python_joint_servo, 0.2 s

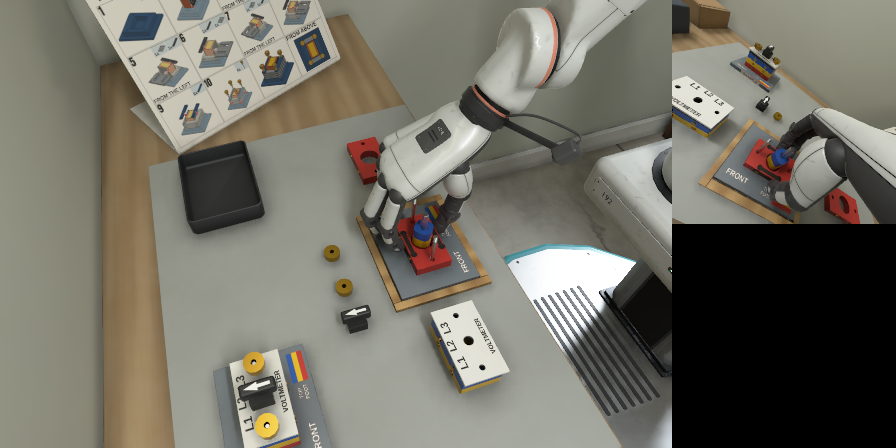R joints 20 0 143 78 13 -100, 493 -89 847, 0 0 -100, 100 -2 0, 49, tips 21 30 176, 34 100 178, 9 101 178, -14 57 92, -30 56 83. Torso joints 468. Camera 712 295 1426, -15 -59 -79, -95 30 -5
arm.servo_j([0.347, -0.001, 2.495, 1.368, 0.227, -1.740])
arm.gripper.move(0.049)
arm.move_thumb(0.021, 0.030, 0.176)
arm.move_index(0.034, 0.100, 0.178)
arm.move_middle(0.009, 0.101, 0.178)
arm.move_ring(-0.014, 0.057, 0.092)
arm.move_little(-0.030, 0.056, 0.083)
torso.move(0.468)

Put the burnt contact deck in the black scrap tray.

arm.servo_j([0.345, -0.023, 2.489, 1.228, 0.233, -1.600])
arm.gripper.move(0.034)
arm.move_thumb(0.023, 0.054, 0.171)
arm.move_index(0.032, 0.087, 0.175)
arm.move_middle(0.009, 0.089, 0.175)
arm.move_ring(-0.014, 0.057, 0.088)
arm.move_little(-0.029, 0.057, 0.079)
